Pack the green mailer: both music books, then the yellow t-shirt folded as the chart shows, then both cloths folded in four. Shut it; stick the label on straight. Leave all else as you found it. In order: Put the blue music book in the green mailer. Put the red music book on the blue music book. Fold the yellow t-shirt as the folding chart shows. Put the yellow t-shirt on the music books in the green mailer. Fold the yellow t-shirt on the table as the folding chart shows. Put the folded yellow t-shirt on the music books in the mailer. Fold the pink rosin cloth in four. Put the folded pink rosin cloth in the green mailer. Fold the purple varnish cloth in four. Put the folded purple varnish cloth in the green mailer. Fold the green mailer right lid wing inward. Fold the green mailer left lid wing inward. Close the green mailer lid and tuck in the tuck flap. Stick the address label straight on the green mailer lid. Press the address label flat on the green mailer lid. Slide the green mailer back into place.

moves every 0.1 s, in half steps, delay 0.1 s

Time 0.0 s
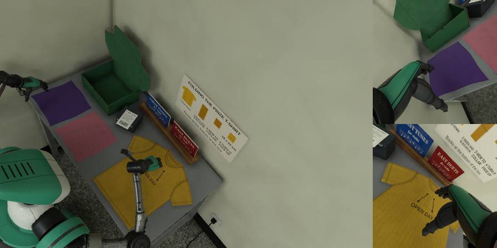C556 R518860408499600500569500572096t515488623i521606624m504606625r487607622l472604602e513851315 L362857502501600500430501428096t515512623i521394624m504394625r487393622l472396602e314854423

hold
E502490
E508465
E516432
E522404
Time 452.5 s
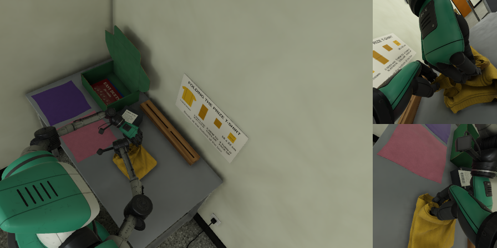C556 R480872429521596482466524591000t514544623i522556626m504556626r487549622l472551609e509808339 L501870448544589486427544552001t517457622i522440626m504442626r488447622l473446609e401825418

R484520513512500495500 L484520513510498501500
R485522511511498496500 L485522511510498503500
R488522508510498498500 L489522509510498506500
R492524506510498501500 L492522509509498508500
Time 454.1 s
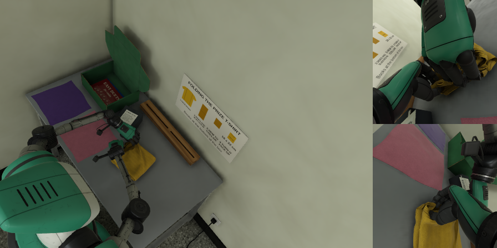C556 R475881435519598502464505593019t515530624i521564625m504564625r488564622l472566609e508814336 L496878454532595501421527555021t515471624i521435625m504435625r488435622l473433609e399823419

R492492509506498502500t500498500i500502500m500502500r500502500l500503500 L492492509502498504500t500502500i500498500m500498500r500497500l500498500
R491490511506500502500t500495500i500506500m500506500r500506500l500506500 L490488512502498504500t500505500i500495500m500495500r500495500l500495500
R490488512t500498500i500502500m500502500r500502500l500502500 L490488512503500505500t500502500i500498500m500498500r500498500l500498500
R489488509503500503500t500495500i500505500m500505500r500505500l500505500 L492488509t500505500i500495500m500495500r500496500l500495500
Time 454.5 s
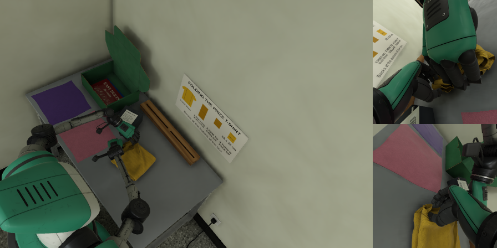C556 R473879437518598506463501593028t515526624i521568625m504569625r488569621l472571609e507814336 L494876457529596503419523554029t515475624i521431625m504431625r488431622l473429609e398821420

R495488506t500497500i500502500m500502500r500502500l500502500 L496488505503500503500t500502500i500498500m500498500r500498500l500498500
R499486502t500495500i500505500m500504500r500504500l500504500 L499484502503498503500t500504500i500496500m500496500r500496500l500496500e494486508
R501482498t500497500i500503500 L501482498502498504500i500498500m500498500r500498500l500498500e494486508
R504482495t500496500i500504500m500504500r500504500l500504500 L503482497502500504500t500504500i500496500m500496500r500496500l500496500e495488506
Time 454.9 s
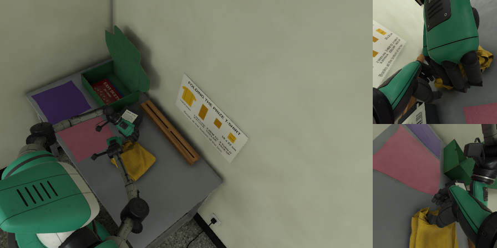C556 R472876438517598507463500593036t514521624i521573625m504572625r488573622l472575610e508813337 L493874458527596505419520554036t515479624i521427625m504427625r488427622l473425609e397819421

R504484495e517490499 L505482494i500498500m500498500r500498500l500498500
R503484497t501497500i500503500m500503500r500504500l500503500e513490498 L504484495502500501500t500504500i500497500m500497500r500496500l500496500
R503488497m500502500r500502500e510494498 L503488497i500498500m500498500
R501494496e505498497 Lr500498500l500498500
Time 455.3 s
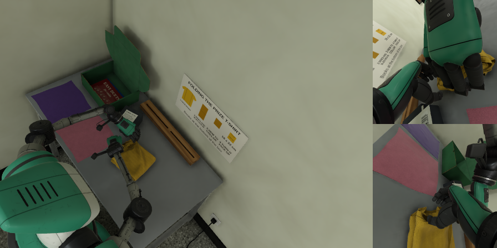C556 R473873438517598507463500593043t515518624i521576625m504576625r488577622l472579610e510811336 L494870457525597506418518555044t514482624i521424625m504424625r487423622l473421609e396817422

Rt500499500 L501498498
hold
hold
R498504499500494500500t500498500i500502500m500502500r500502500l500502500 L498504499500494503500t501501500i500498500m500498500r500499500l500499500
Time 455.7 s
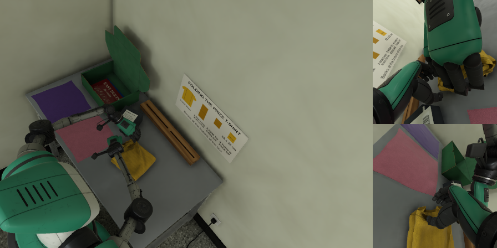C556 R473872437517598507463500593045t515517624i521577625m504577625r488577622l472579610e511811336 L494870457525597506418518555046t514484624i521423625m504423625r487422622l473420609e396817422

R500510497498488499500t500497500i500503500m500503500r500503500l500503500 L497510500500490503500t501502500i500497500m500497500r500498500l500498500
R500516494497482497500 L494516500500486503500r500498500l500498500
R497520495495480496500t500497500i500502500m500502500r500502500l500502500 L494520500500484503500t500503500i500498500m500498500r500498500l500498500
R497522495495484496500i500502500m500502500r500502500l500502500 L494520500502486504500i500498500m500498500r500498500l500498500
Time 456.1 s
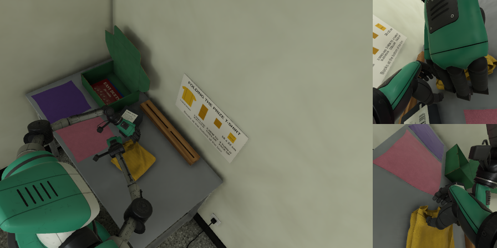C556 R472876436518598507453502588051t515514624i521580625m504580625r488580621l472582610e510812336 L493873457522597508413516547051t515486624i521420625m504420625r487420622l473418609e394818422

R498522496497488497500 L497522500502488501500
R500522497497492497500 L498522499
R500522500 L498522499500498500500
R500522500498500499500 L500522500
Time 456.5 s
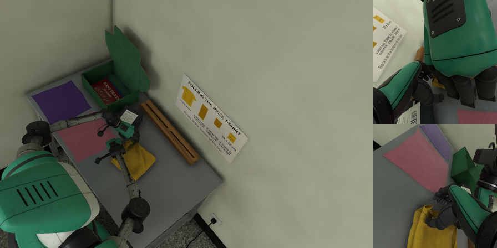C556 R472880436519598506448505585054t515513624i521581625m504581625r488582621l472584610e507813337 L492878457521597509411515542054t515487624i521419625m504419625r487419622l473416609e393819421

R500522500 L500522500
R500518500 L500520500
R500514500 L500514500
hold
